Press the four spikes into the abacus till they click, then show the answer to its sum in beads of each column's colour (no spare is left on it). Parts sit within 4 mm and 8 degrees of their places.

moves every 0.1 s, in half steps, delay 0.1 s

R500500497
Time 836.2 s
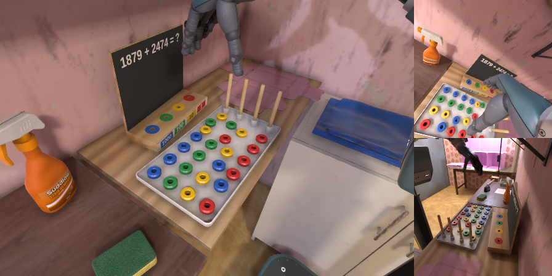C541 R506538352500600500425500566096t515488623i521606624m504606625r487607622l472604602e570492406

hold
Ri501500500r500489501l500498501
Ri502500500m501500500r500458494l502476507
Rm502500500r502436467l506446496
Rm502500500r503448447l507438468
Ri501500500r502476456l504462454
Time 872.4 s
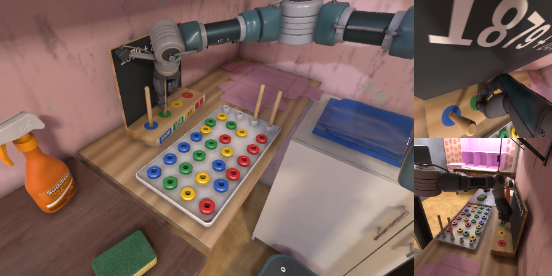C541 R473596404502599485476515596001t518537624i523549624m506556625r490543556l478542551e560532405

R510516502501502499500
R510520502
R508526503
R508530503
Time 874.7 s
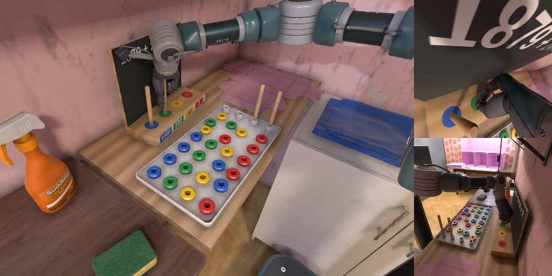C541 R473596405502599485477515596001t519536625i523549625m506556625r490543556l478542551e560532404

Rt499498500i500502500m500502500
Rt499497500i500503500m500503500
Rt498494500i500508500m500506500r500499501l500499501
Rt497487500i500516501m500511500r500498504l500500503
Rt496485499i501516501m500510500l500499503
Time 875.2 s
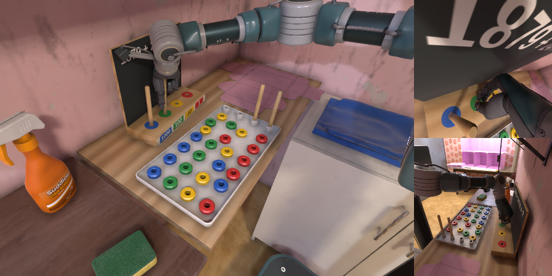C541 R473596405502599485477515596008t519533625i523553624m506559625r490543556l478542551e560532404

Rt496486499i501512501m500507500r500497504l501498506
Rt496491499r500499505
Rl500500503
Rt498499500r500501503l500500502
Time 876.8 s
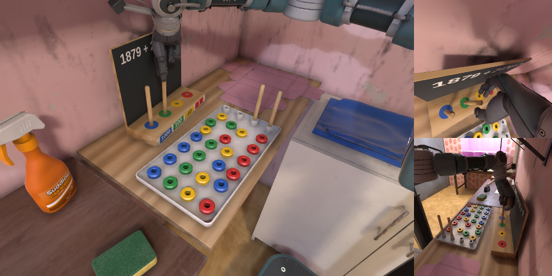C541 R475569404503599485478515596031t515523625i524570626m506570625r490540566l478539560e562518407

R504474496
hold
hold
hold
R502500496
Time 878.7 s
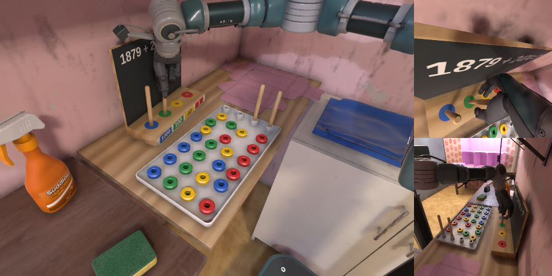C541 R475585405504599485477516596031t515523625i524570626m506570625r490540566l478539560e561525406

R500532497
R500518497
hold
hold
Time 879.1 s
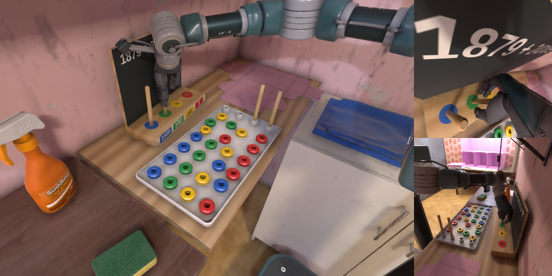C541 R475592405504599485477516596031t515523625i524570626m506570625r490540566l478539560e561529405

Rt500504500i500497500m500498500
Rt500506500i500494500m500495500
hold
Rt500505500i500494500m500495500
R500500497t500505500i500494500m500495500
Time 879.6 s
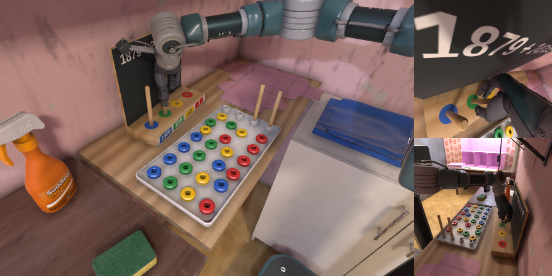C541 R475592405504599485477516596022t515528625i524565626m506566625r490540566l478539560e561529405

Rt500505500i500494500m500495500
Rt500505500i500494500m500495500
Rt500505500i500494500m500495500
Rt500506500i500494500m500495500
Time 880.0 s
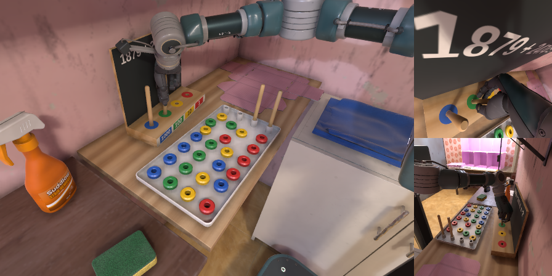C541 R474592405504599485477516596010t515534625i524558626m506560625r490540566l478539560e561529405

Rt500502500i500494500m500495500
Rt500504498i499498499m500499499
Rt501509497i498497498m500497498r500500497l501501498
Rt501511496i498497497
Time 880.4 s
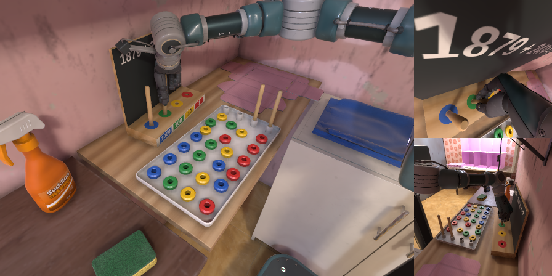C541 R474592405504599485477516596005t515535625i524553627m506557626r490540566l478539560e561529405

Rt501511497i500498498m500495498r500500497l501501497
Rt501509498r500500497
Ri500497499r500500497l500500498
Rr500500497l500500498
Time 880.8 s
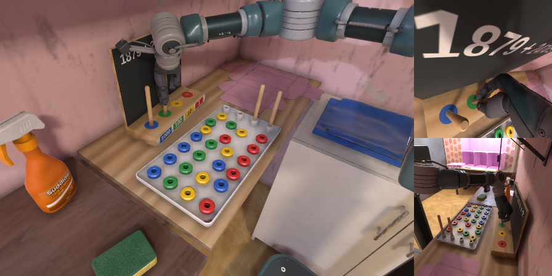C541 R474592405504599485477516596003t515537625i524553625m507558626r490540563l479540557e561529405

R500504500l500500498
R500508500r500501498l500501498
R499512499t501509497m499494498l500501498
R499516499t501511497i499497499r500501498
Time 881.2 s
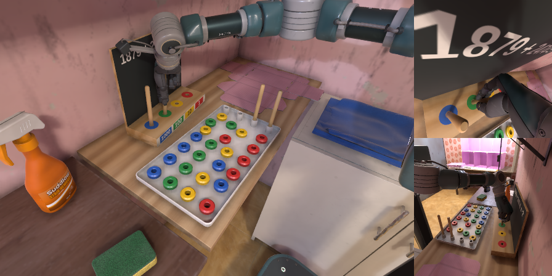C541 R474592405503599485477516596003t515537625i524552625m507557625r490540560l479540554e561529405

R500520500l500501498
R501520499m500495498r499501498
R503522497
R503526497
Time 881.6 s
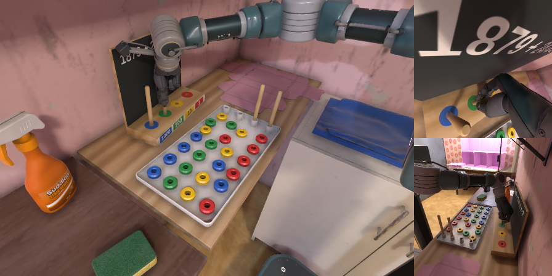C541 R474594405503599485477516596002t515536625i524551625m506556625r490541558l478542552e560530405

R503528497r500501499l500500499
R501528499
R501532499i499497499r500501499
R501530499
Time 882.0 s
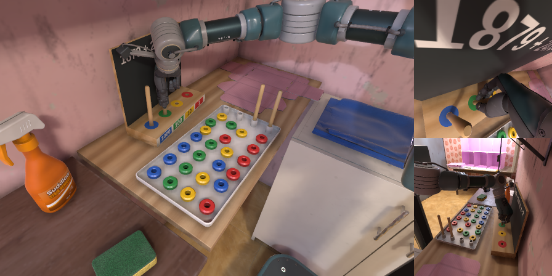C541 R474595405503599485477516596003t515535625i524551625m506555625r490542556l478542551e560531404

R504530499
R504534499
R504540499
R497502500500500500500
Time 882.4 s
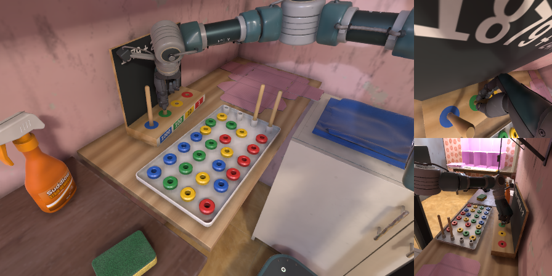C541 R474596405503599485477515596002t515535625i523550625m506555625r490543556l478542551e560532404

hold
hold
R503502497
hold
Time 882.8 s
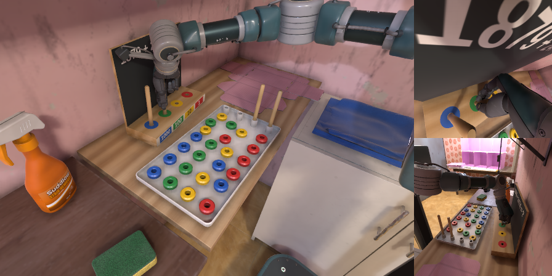C541 R473596405503599484477516596002t514535626i523549625m506556625r490543556l478542551e560531404

hold
R501500499
R501496499
hold
Rt502511496i500499499
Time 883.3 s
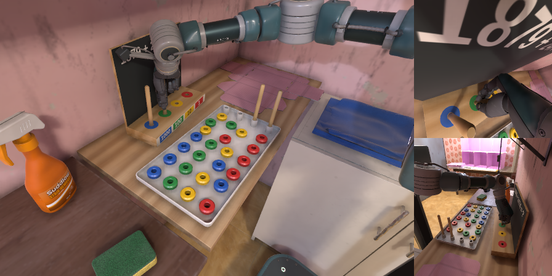C541 R473596405503599484477516596002t515535626i523549625m506556625r490543556l478542551e560531404

Rt501510497m500496498r500500501l501500501
Ri499500500
Rt501508498m500497499
Rt500503499i500499500m500499499l499500500
Rt500499500i501500500m500501500r500500499l499500499
Rt500499500i501501500m500501500
Rt500499500i500502500m500502500
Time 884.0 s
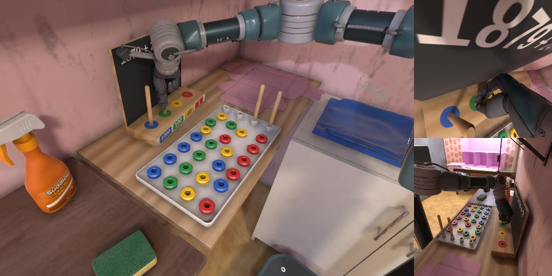C541 R473596405503599485477516596005t515533625i524550625m506557625r490542557l477542551e560531404

Rt500498500i500503500m500503500
Rt500495499i500508500m500506500r500500501l501500501
Rt500490499i500514501m500510500r500500503l501498503
Rt500488498i500516501m500510500r500499504l501498506
Rt500490498r500498507l500499504
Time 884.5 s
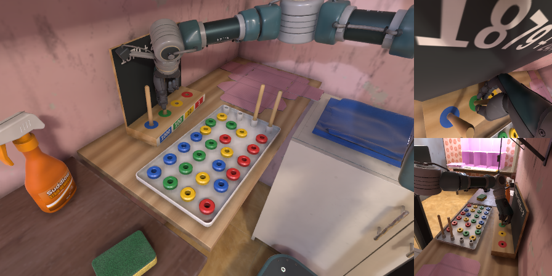C541 R473596406503599485477515596017t515528625i524558625m506563625r490542557l478541552e560531404

Rt500496499l500500502
Rt500501501r500499505l501500502
R500496497t500503501r500500502l501500502
R500476497t500503501r500500502
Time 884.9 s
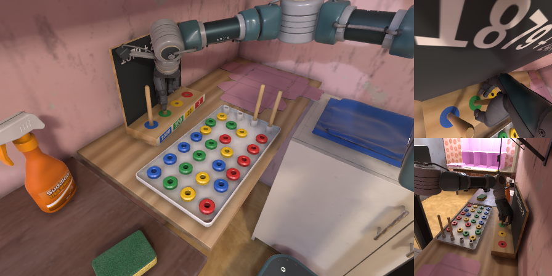C541 R473596406503599485477516596035t515520624i524569626m507570625r490540564l478540556e560531404

R504456499t500502500l500500502
R521450502t500502500
R541458506t500501500
R567462511500502500500l500499501
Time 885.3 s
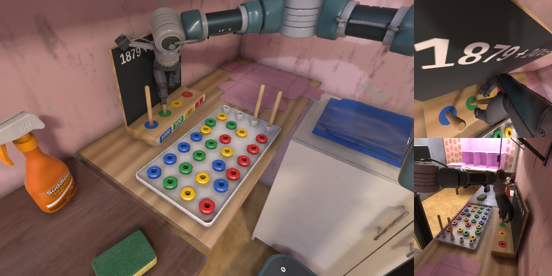C541 R475589406503599485477515596032t515523624i524569626m507570625r490540566l478540559e562527407

R589464511
R604466507500504500500
R609468500
R609470495
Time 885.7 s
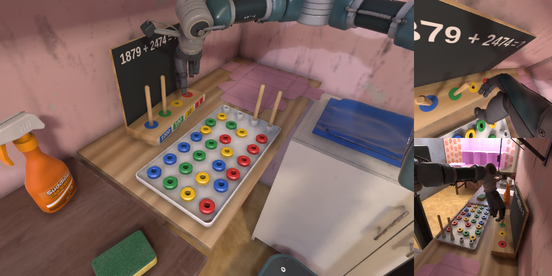C541 R491582408502599485478515596031t515524624i524569626m507570625r490540566l478539560e576522418

R608470493499502499500
R608470493
R608470493499504499500
R608472490
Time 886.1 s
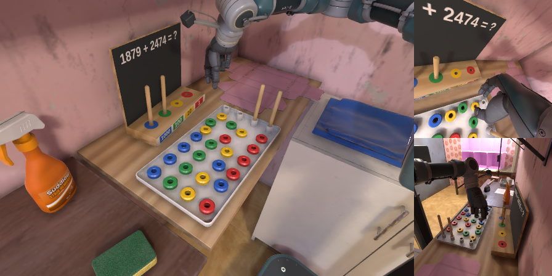C541 R513576408502599485480515597031t515524624i524569626m507570625r490540566l478539560e594519427

R608474488500504497500
R605476488
R600480487500504497500
R578486488
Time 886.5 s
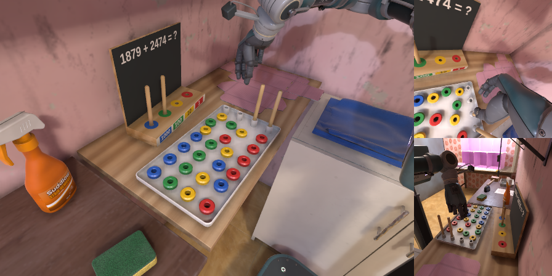C541 R535571406502599485482515597031t515524624i524569626m507570625r490540566l478539560e612517430

R554492491
R526496493
hold
R500498497
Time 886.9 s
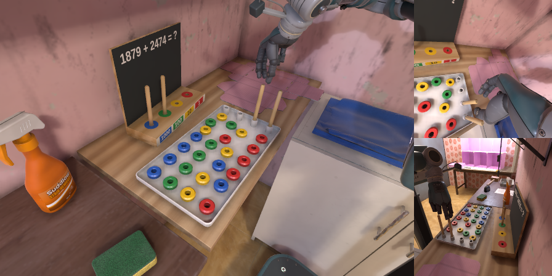C541 R548569405502599484483516597031t515524624i524569626m507570625r490540566l478539560e622516431

hold
hold
hold
R497514497501502499500
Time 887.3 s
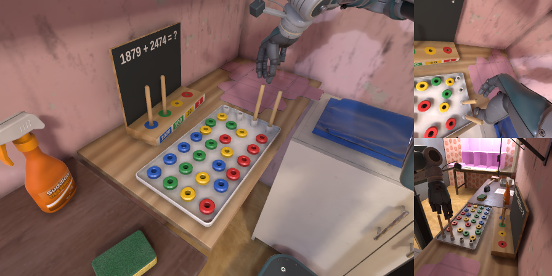C541 R548569405502599484483516597031t515524624i524569626m507570625r490540566l478539560e622516431

R494532500
R494552500
R499562499
R500566497
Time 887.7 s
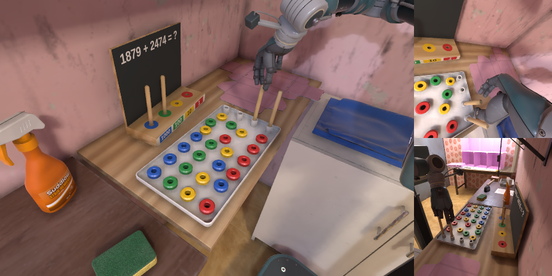C541 R547576406503599485484516598031t515524624i524569626m507570625r490540566l478539560e621519431

R500562497
R499558496
R500554497
R500548497
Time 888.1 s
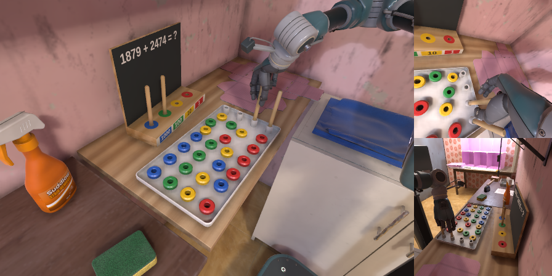C541 R547589405503599485484516598031t515524624i524569626m507570625r490540566l478539560e620525431

R500540497
R500524497
R500508497
hold
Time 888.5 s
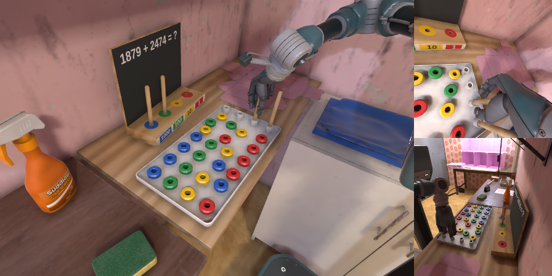C541 R547596406503599485484516598031t515524624i524569626m507570625r490540566l478539560e619529431

hold
Rt500505500i500494500m500495500
hold
Rt500505500i500494500m500495500
Rt500504500i500494500m500495500
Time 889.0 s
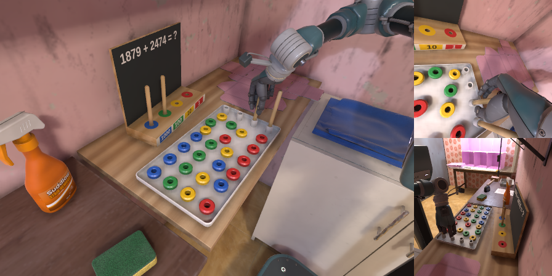C541 R547596405503599485484516598022t515528624i524564626m506566625r490540566l478539560e619529431

Rt500504500i500494500m500495500
Rt500504500i500494500m500495500
Rt499504500i500493500m500495500
Rt499504500i500493500m500495500
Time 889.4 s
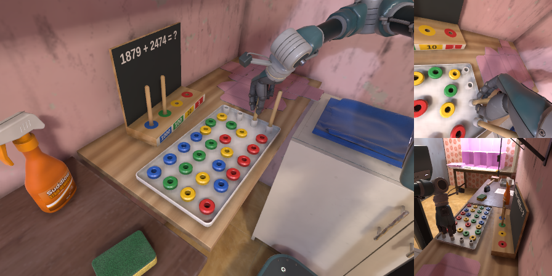C541 R547596405503599485484516598012t516532624i524558626m506560625r490540566l478539560e619529431

Rt500505500i500494499m500494500
Rt500505500m500494500
Rt500504499i499497499m500498499r500500499
Rt501509497i499497499m499497497r500500497l501501498
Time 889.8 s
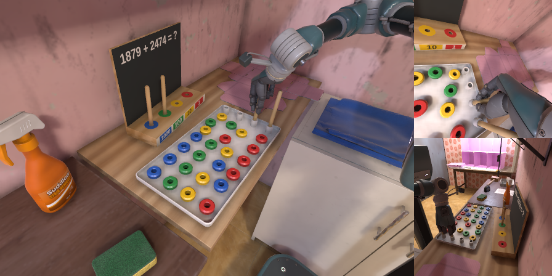C541 R547596405503599485484515598004t515534625i524551625m507556627r490540566l478539560e619529431

R500490497t501510496
R500470497t501510497i499495499m499494497r500500497l501501497
R499452499m500493498r500500497
R496446498m500492497r500500497l500500498
